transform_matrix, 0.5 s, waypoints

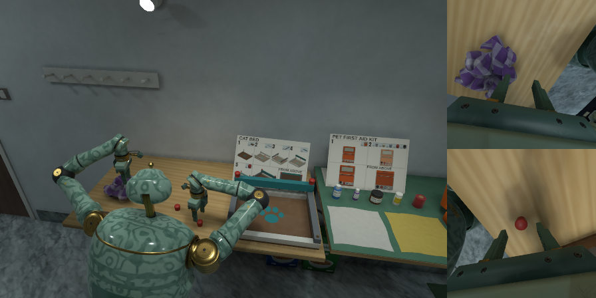R 444 -82 868, 0 -1 -100, 100 -9 0, 60. L 454 320 977, -1 0 -100, -94 -34 1, 46. Base. Camera -469 -526 1834, 81 28 -51, 33 -94 0
right matrix: 0.090 0.996 0.000 0.444 0.996 -0.090 -0.013 -0.082 -0.013 0.001 -1.000 0.868; gripper: 0.060
left matrix: 0.339 -0.941 -0.011 0.454 -0.941 -0.339 0.004 0.320 -0.007 0.009 -1.000 0.977; gripper: 0.046
base: 0.000 0.000 0.000

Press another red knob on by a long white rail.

right matrix: 0.093 0.996 0.002 0.445 0.996 -0.093 -0.009 -0.084 -0.009 0.003 -1.000 0.858
left matrix: 0.347 -0.938 -0.013 0.454 -0.938 -0.347 0.004 0.319 -0.008 0.011 -1.000 0.977
